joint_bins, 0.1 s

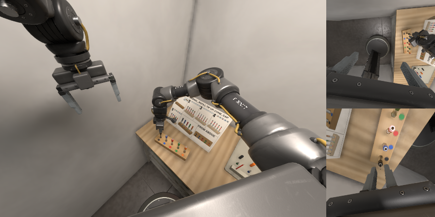R joints 86 10 -115 83 -64 -1 -88, 534 -106 151, 1 0 -100, -95 32 -1, 20. L joints 138 17 -110 109 -68 47 -164, 431 119 543, -9 -2 -100, 25 -97 0, 110. Torso joints 891. Base. Camera 129 -19 787, 67 -17 -72, -24 -97 0

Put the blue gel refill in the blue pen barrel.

129 138 130 144 126 122 141 47 128 128 128 128 128 128 128 255 128 128 128 128
